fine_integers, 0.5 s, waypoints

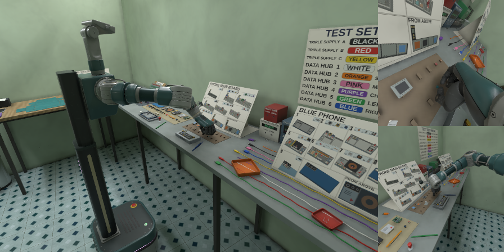R 544 -302 10, 5 -4 -100, 36 -93 5, 0, tips 17 36 107, 18 58 108, 7 43 74, -10 40 66, -21 39 59. Base. Camera -192 -1189 565, 51 76 -39, 82 -58 -5
54426,-30178,1040,30435,5624,635,0,1747,3588,10652,1846,5836,10758,664,4325,7375,-956,3996,6565,-2087,3909,5947,0,0,0

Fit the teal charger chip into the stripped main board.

54605,-30140,-475,30435,5623,634,0,1754,3616,10690,1840,5855,10765,661,4324,7384,-960,3991,6570,-2148,3888,5968,-2,-13,-1
